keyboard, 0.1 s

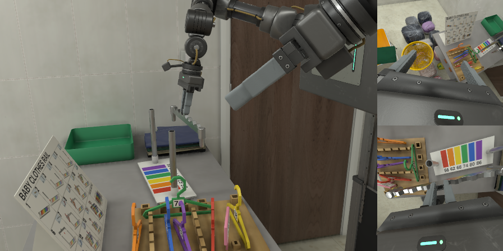R -21 310 1171, -19 98 -7, -31 1 95, 18. L 79 93 451, -69 64 33, 42 0 91, 110. Base. Camera 1472, -1 30 95, 100 3 0

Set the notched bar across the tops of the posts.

R> a15 r6 w18 x18
